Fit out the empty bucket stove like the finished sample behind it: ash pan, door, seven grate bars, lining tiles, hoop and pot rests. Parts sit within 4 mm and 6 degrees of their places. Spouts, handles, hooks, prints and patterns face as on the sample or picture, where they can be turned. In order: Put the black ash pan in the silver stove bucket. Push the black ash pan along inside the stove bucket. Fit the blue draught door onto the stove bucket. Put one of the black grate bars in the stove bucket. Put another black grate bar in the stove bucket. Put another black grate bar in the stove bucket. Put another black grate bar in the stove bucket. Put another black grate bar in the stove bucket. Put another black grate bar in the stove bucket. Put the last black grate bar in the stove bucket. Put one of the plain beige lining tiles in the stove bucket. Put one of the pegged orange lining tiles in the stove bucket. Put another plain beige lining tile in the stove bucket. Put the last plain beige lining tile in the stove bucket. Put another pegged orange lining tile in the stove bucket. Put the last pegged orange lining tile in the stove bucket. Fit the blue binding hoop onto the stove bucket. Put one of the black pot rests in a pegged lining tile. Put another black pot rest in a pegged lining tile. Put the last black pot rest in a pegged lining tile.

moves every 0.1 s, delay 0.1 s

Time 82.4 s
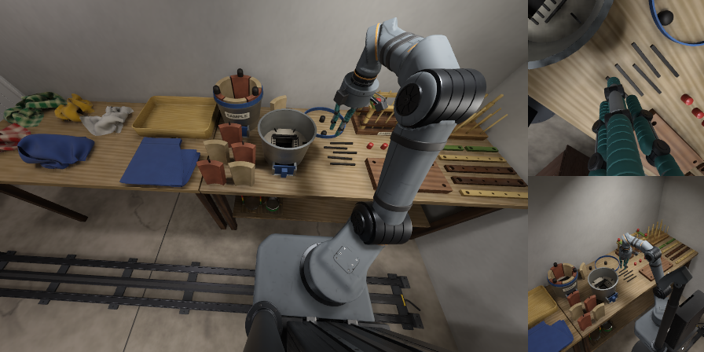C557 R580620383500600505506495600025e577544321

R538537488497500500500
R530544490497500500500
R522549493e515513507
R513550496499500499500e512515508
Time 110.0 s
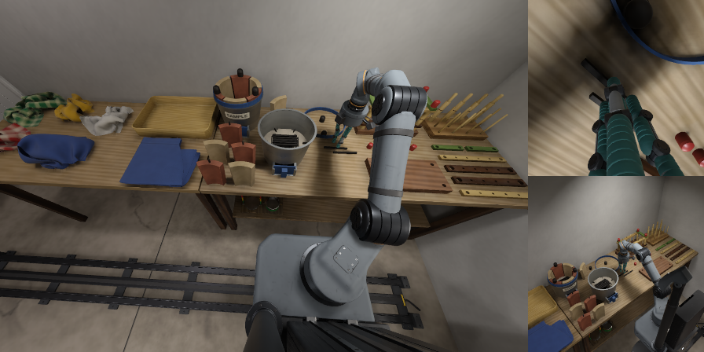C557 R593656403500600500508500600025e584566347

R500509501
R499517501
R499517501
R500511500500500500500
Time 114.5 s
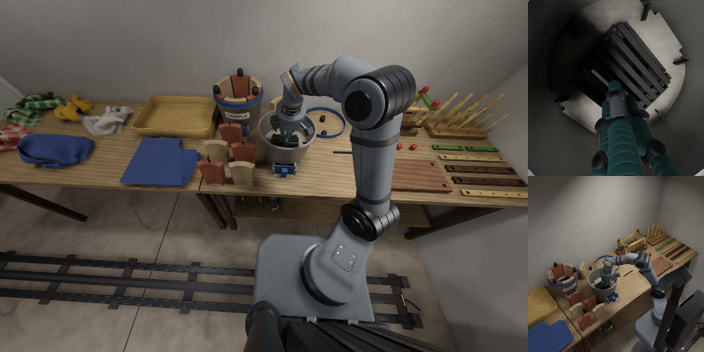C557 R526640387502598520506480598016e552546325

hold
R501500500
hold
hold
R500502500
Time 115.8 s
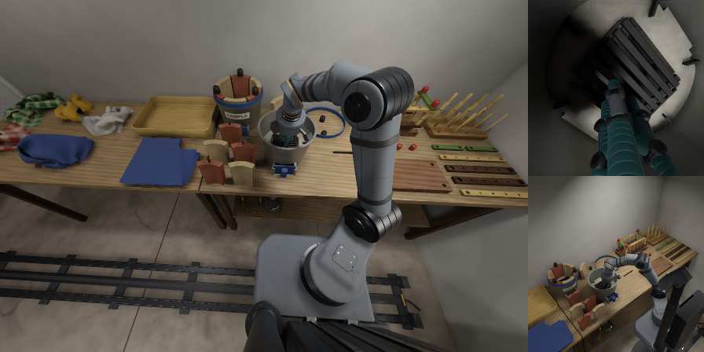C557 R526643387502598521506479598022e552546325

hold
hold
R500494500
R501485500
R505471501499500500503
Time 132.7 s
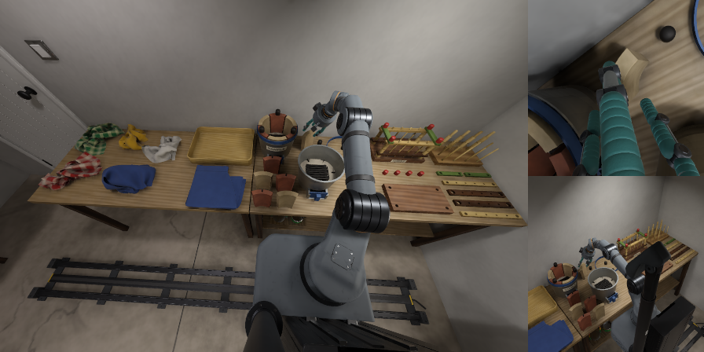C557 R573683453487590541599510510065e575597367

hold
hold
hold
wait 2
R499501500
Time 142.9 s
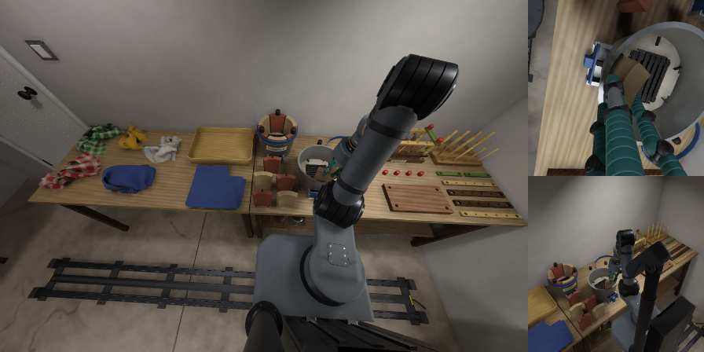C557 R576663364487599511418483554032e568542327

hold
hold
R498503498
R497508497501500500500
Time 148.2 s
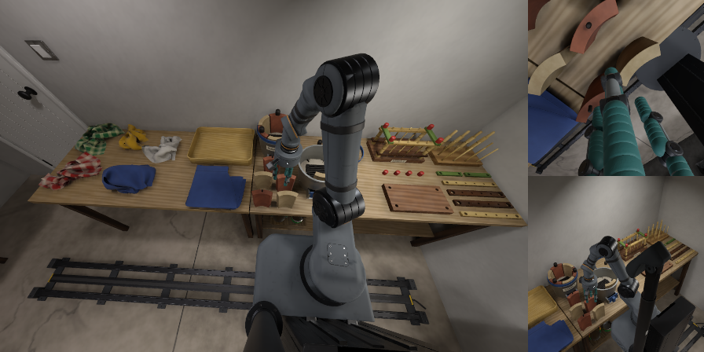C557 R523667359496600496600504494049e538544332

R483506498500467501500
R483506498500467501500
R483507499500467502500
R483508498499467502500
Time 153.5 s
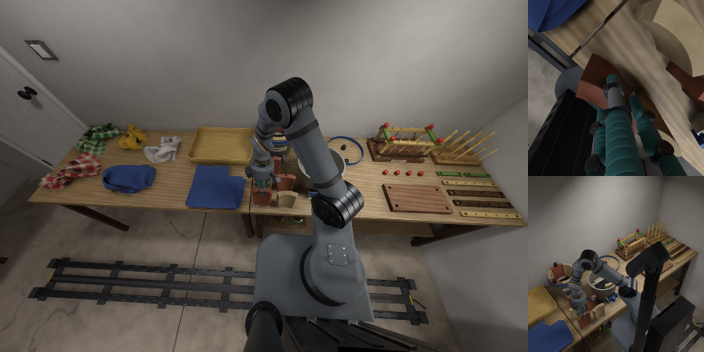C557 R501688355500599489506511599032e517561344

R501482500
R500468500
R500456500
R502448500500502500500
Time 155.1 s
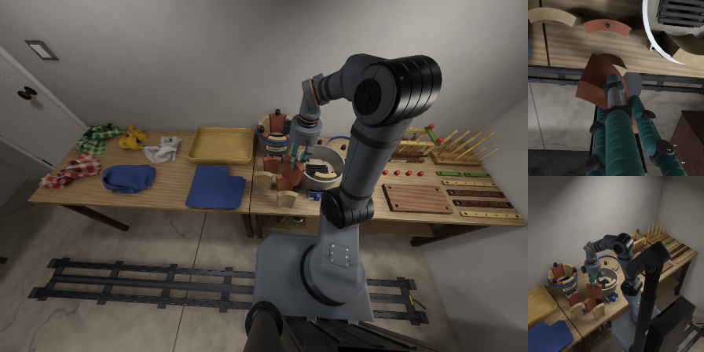C557 R540641363496600495577506563032e555538317

R542492509501525500500
R542492508501525500500
R542492508501525500500
R542492508501526500500
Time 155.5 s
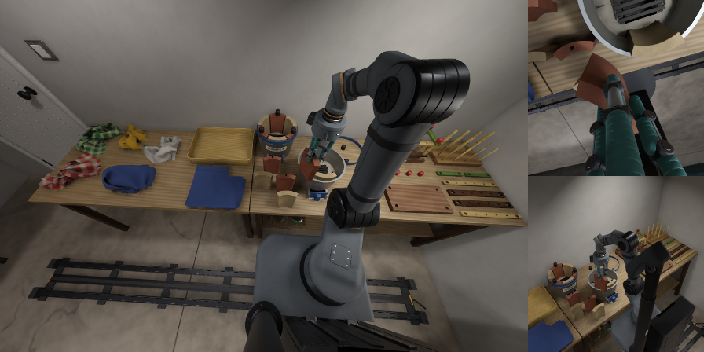C557 R558638367494600498595506529032e563538315

R542492509501526500500
R542492509500525501500
R542492509500525501500
R542492508501525501500
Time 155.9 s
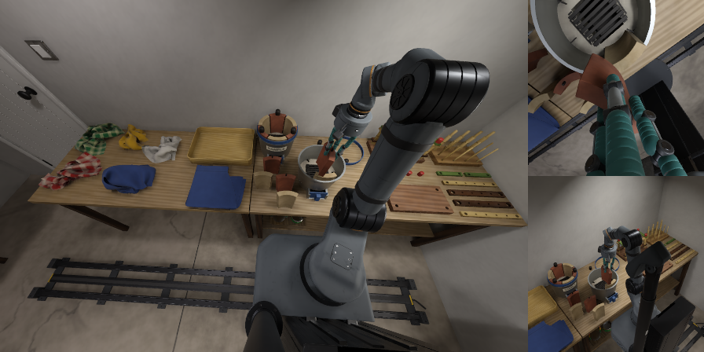C557 R577636371493600501599507491032e571539318

R541494508501525501500
R540503508501524502500
R537516507500522502500
R525533505500515501500
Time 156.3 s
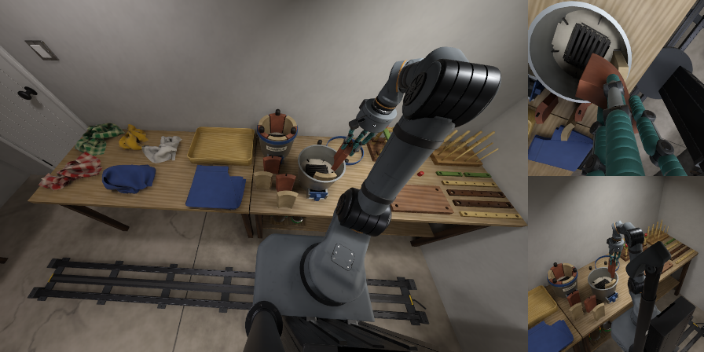C557 R595636374491599504589510455032e580542322

R512545503500508500500
R503549501
R499545500
R499534499
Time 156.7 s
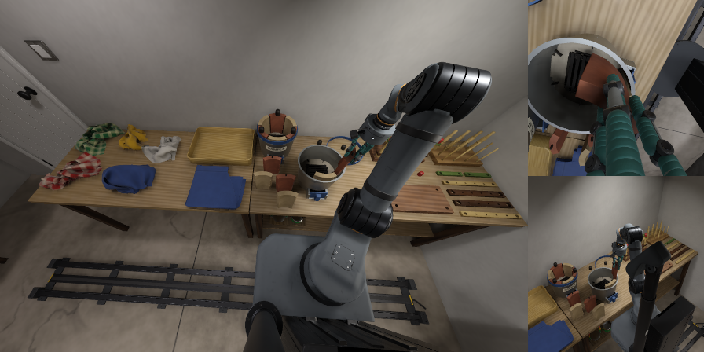C557 R600656375491599505583510445032e586548331

R499520499
R498508499
hold
hold
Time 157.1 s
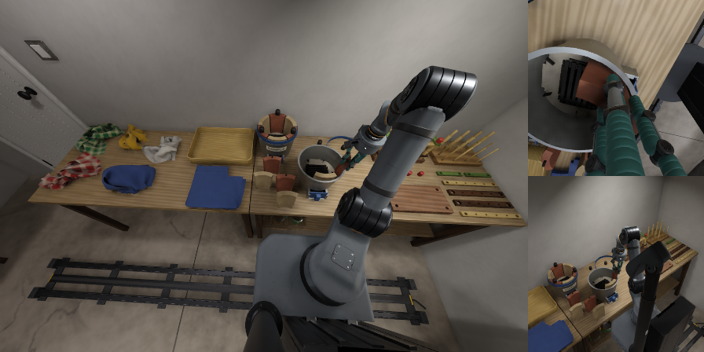C557 R600664375491599505583510445032e587550334

hold
R501503500501500500500
R502508500
R501514500
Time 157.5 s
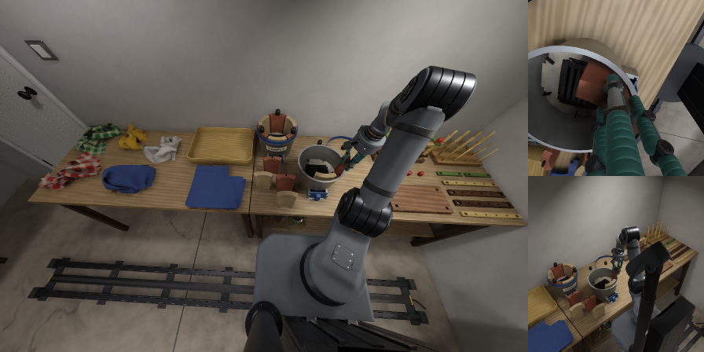C557 R600665375492599506583510445032e588551334

R499517501
R497516501
R498513501
R498509501
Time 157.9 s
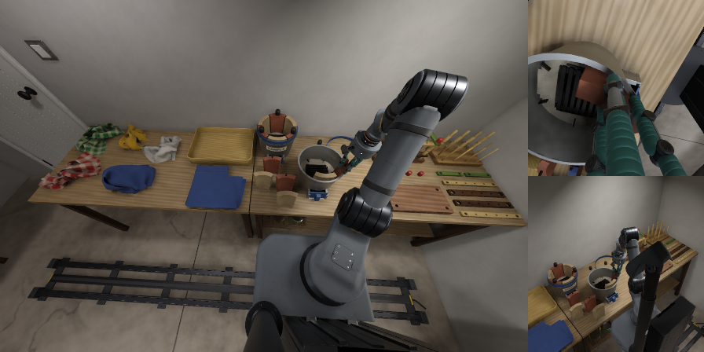C557 R600673376491599505583510445032e589554339

R499505500
R499501500
hold
hold
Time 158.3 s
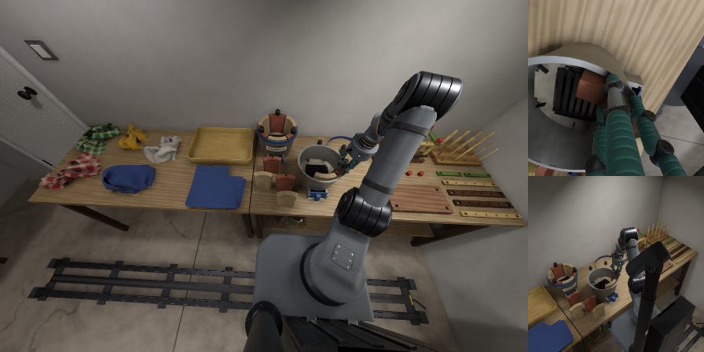C557 R599675376491599506583510445032e589555340

hold
R499500500500499501512
R500501500
R500501500500500500500
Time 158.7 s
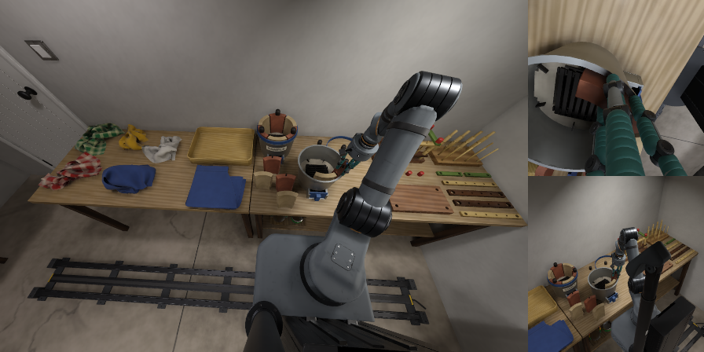C557 R599675376491599505583511446034e589555340

hold
hold
R501496499
R501490499
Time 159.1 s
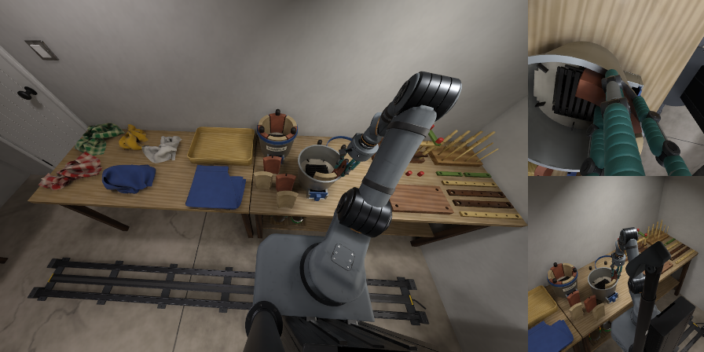C557 R599675376491599505583510446044e589555340

R502480499
R502471499
R502471499500501500500
R501478499
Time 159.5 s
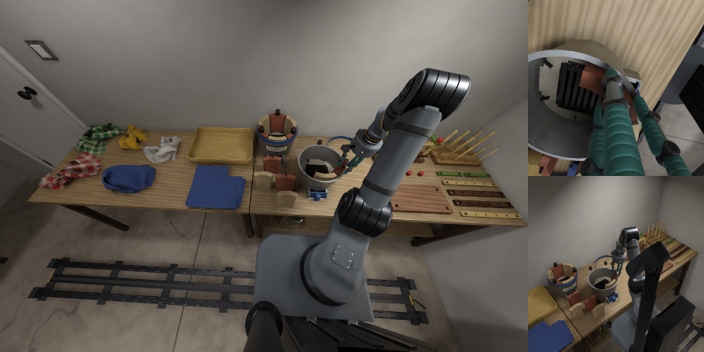C557 R600666376491599506583511446044e587550334

R500488500500500500500
R500496501
hold
hold
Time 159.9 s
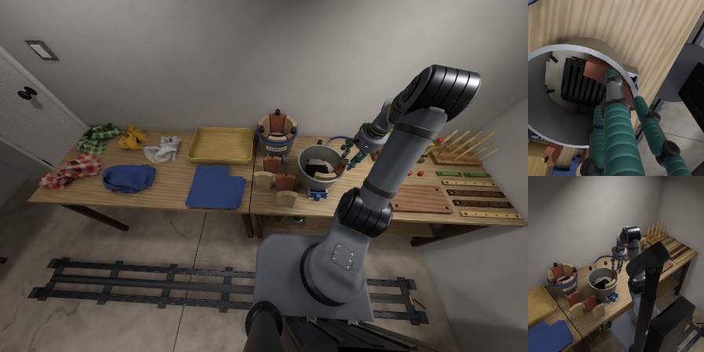C557 R600661376491599506583511445044e586548332

hold
B500494500
B500481500
B500466500
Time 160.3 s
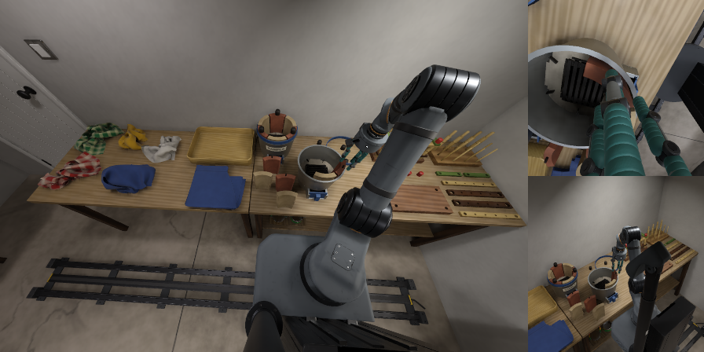C557 R601661376492599506583510446044e588548332

B500457501
B500456501
B500464500
B500480500
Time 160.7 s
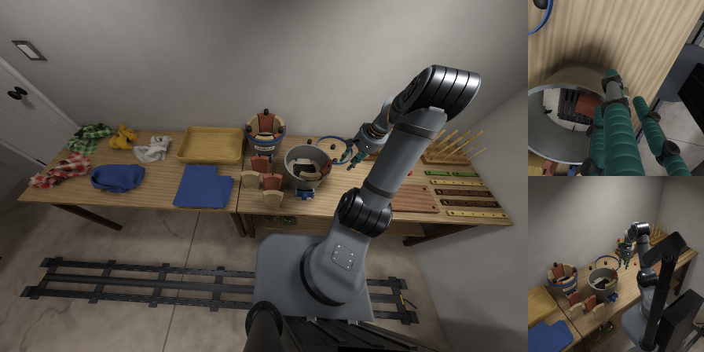C557 R600661376491599506583511445044e585549332

hold
hold
hold
hold
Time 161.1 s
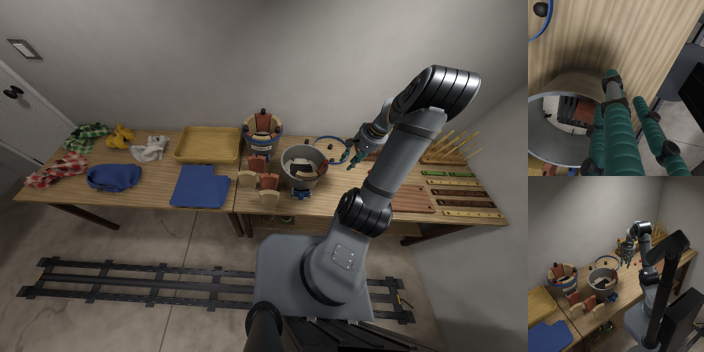C557 R600661376491599506583511446044e587549332

hold
hold
hold
R497494499500500500505
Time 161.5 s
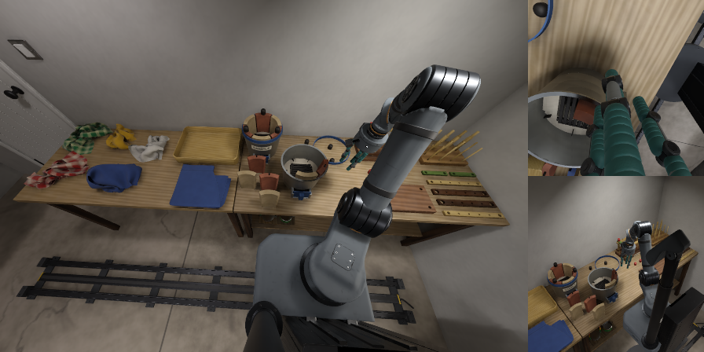C557 R600661376491599506583511445044e586549332

R492489498
R478488495499500499500
R463491492498500499500
R453496491497500499500
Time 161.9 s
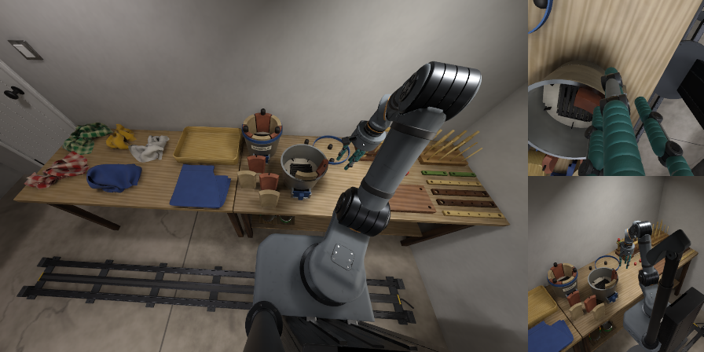C557 R591657374492600505583509445049e579545329

R450500490497500499500
R450504489497500499500
R450506489497500499500
R450507489497500499500
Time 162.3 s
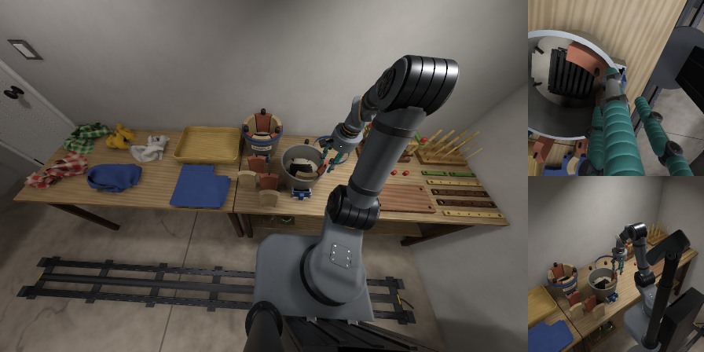C557 R572658370494600501583506445049e569542328

R450508489497500499500
R450508489497500499500
R450507489497500499500
R450507489497500499500
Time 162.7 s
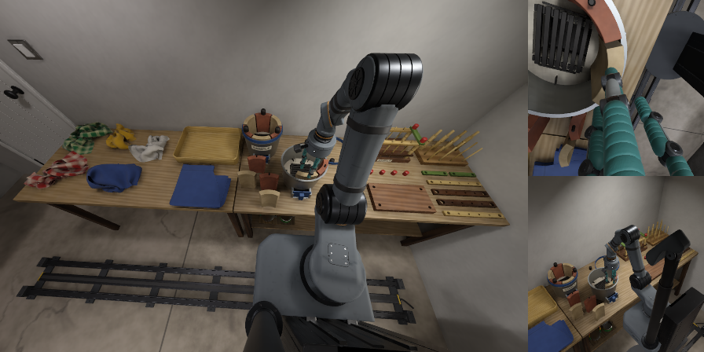C557 R550661365496600497583501445049e555541330

R450508489497500500500
R450511489497499500500
R451514489497499499500
R453518490497500499500
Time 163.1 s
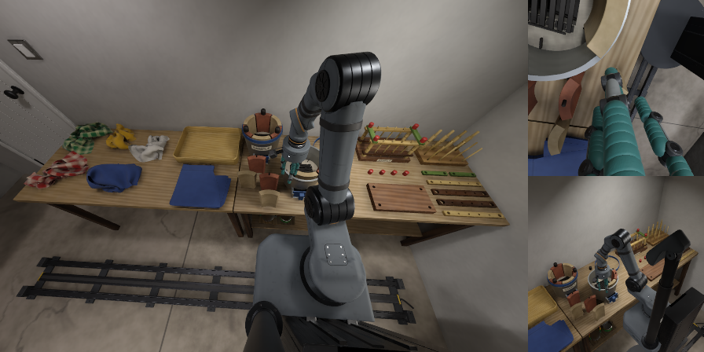C557 R526666360499600492584497445049e535544334

R456523491
R465529492499500500500
R475532494499500500500
R486527497
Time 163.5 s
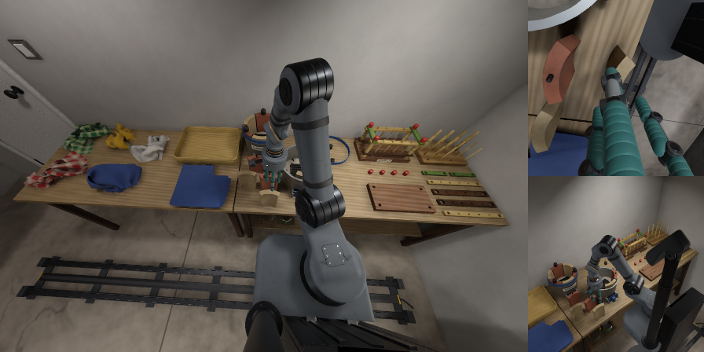C557 R510678356500599489583494445049e520551342

R494518500500500501500
R499508500
R501502500
hold
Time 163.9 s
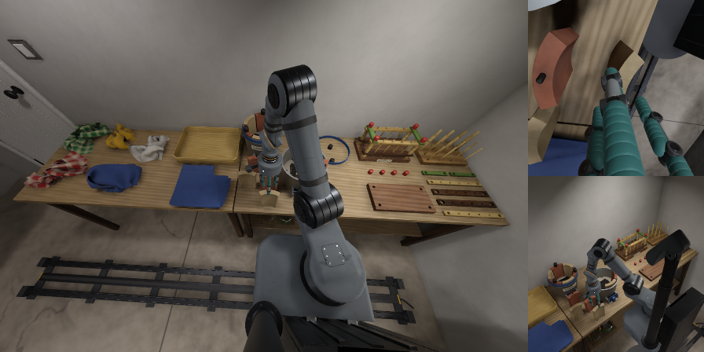C557 R509683356500599489583494445049e518554346

hold
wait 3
R499500501
hold
hold
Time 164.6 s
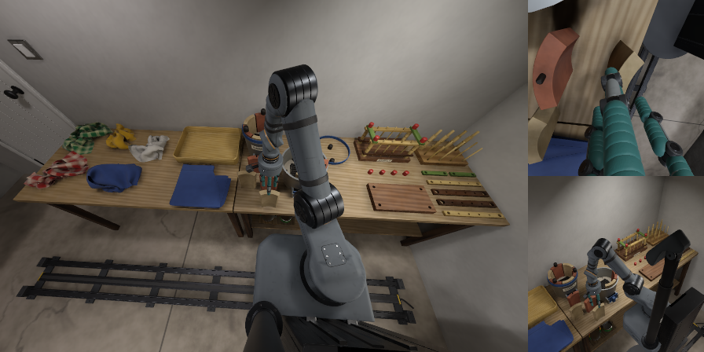C557 R509683356499599489583495445049e518554346

hold
R502509499
R504517498
R503520498499500500500
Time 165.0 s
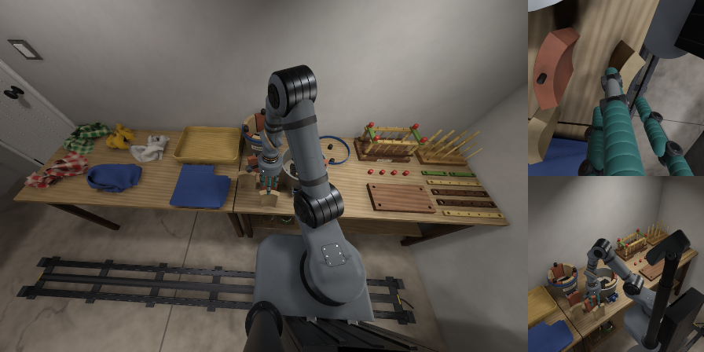C557 R509684356499599489583495445049e518556347

R501518498
R499514498
R499511499
R500506500
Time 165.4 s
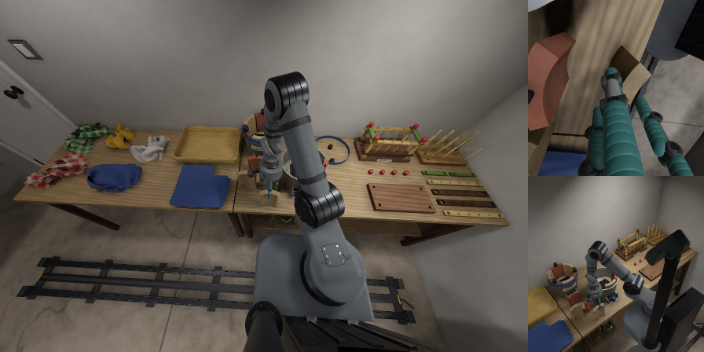C557 R509693355500599488583494445049e515563353

R501502500
hold
hold
hold
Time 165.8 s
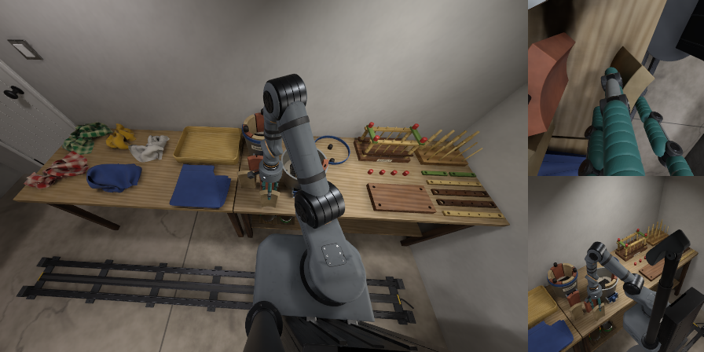C557 R510694355499599488584494445049e515563353

R500500500500500500460
R500500500500500500460
R500500500500500500460
R500500500500500500460
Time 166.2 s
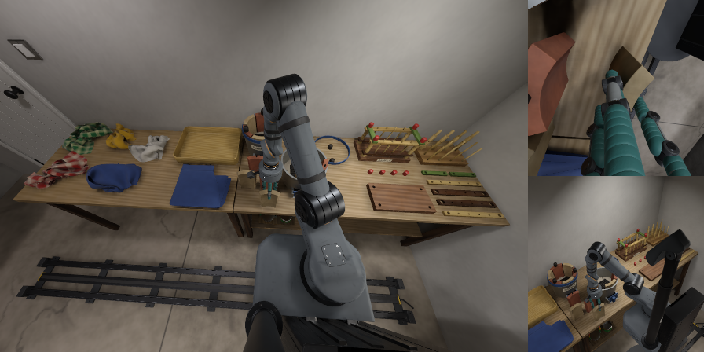C557 R510694355499599488584494445034e515563353

R500500500500500500466
hold
hold
hold
